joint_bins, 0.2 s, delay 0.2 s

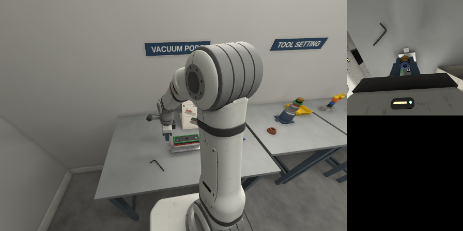R joints -15 14 124 1 42 -71, 453 109 128, -1 1 -100, 100 -7 -1, 23. Torso joints 513. Base. Camera 7 138 691, 74 -11 -67, -15 -99 0

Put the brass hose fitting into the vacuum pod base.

154 128 127 128 129 86 0 128 128 128 128
